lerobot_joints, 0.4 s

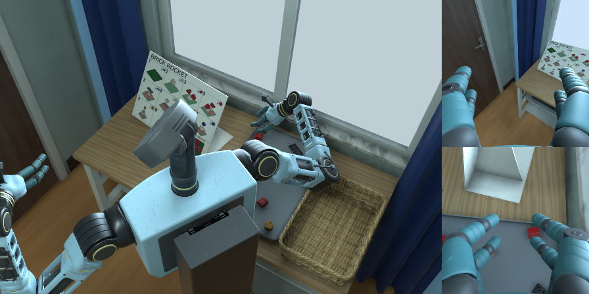R joints -24 49 37 95 85 -75 35, 418 -497 153, 52 36 -77, 56 -83 0, 42, tips 19 -29 131, 19 29 131, -19 30 131, -19 -29 132. L joints 1 42 69 143 98 -93 88, 346 339 512, 87 -40 -27, -43 -90 -6, 112, tips 19 66 131, 19 -66 131, -19 -66 131, -19 66 131. Torso joints 772. Base. Camera -564 265 1467, 55 -33 -76, -51 -86 0
{"right_j1.pos": -23.6, "right_j2.pos": 48.6, "right_j3.pos": 37.0, "right_j4.pos": 95.1, "right_j5.pos": 84.8, "right_j6.pos": -75.1, "right_j7.pos": 34.8, "right_grip.pos": 38, "right_thumb_x.pos": 18.6, "right_thumb_y.pos": -28.9, "right_thumb_z.pos": 131.1, "right_index_x.pos": 18.6, "right_index_y.pos": 29.4, "right_index_z.pos": 131.2, "right_middle_x.pos": -18.6, "right_middle_y.pos": 29.5, "right_middle_z.pos": 131.4, "right_ring_x.pos": -18.6, "right_ring_y.pos": -29.3, "right_ring_z.pos": 131.5, "left_j1.pos": 1.5, "left_j2.pos": 41.9, "left_j3.pos": 68.5, "left_j4.pos": 143.4, "left_j5.pos": 98.3, "left_j6.pos": -92.5, "left_j7.pos": 88.3, "left_grip.pos": 100, "left_thumb_x.pos": 18.6, "left_thumb_y.pos": 66.1, "left_thumb_z.pos": 131.0, "left_index_x.pos": 18.6, "left_index_y.pos": -66.1, "left_index_z.pos": 131.0, "left_middle_x.pos": -18.6, "left_middle_y.pos": -66.1, "left_middle_z.pos": 131.0, "left_ring_x.pos": -18.6, "left_ring_y.pos": 66.2, "left_ring_z.pos": 131.0, "t1.pos": 771.8, "forward.pos": 0.0, "left.pos": 0.0, "turn_left.pos": 0.0}

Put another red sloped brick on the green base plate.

{"right_j1.pos": -19.4, "right_j2.pos": 50.0, "right_j3.pos": 32.2, "right_j4.pos": 89.3, "right_j5.pos": 85.7, "right_j6.pos": -74.1, "right_j7.pos": 30.8, "right_grip.pos": 37, "right_thumb_x.pos": 18.6, "right_thumb_y.pos": -28.9, "right_thumb_z.pos": 131.1, "right_index_x.pos": 18.6, "right_index_y.pos": 29.3, "right_index_z.pos": 131.1, "right_middle_x.pos": -18.6, "right_middle_y.pos": 29.5, "right_middle_z.pos": 131.4, "right_ring_x.pos": -18.6, "right_ring_y.pos": -29.4, "right_ring_z.pos": 131.5, "left_j1.pos": 1.5, "left_j2.pos": 41.9, "left_j3.pos": 68.4, "left_j4.pos": 143.4, "left_j5.pos": 98.3, "left_j6.pos": -92.5, "left_j7.pos": 88.3, "left_grip.pos": 100, "left_thumb_x.pos": 18.6, "left_thumb_y.pos": 66.1, "left_thumb_z.pos": 131.0, "left_index_x.pos": 18.6, "left_index_y.pos": -66.2, "left_index_z.pos": 131.0, "left_middle_x.pos": -18.6, "left_middle_y.pos": -66.2, "left_middle_z.pos": 131.0, "left_ring_x.pos": -18.6, "left_ring_y.pos": 66.2, "left_ring_z.pos": 131.0, "t1.pos": 771.8, "forward.pos": 0.0, "left.pos": -0.1, "turn_left.pos": 0.0}
